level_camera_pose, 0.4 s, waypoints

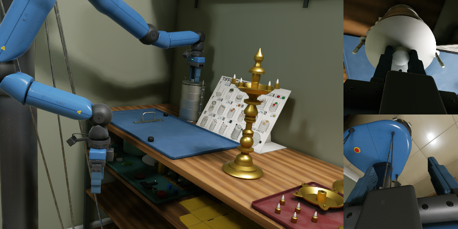R -199 493 1011, 0 100 0, 11 0 -99, 94. L 142 242 1823, 1 100 1, 59 0 -81, 31. Base. Camera 1308, 2 24 97, 100 -8 0
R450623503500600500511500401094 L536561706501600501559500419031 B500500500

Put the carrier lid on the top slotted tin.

L536563705501600501559500419021
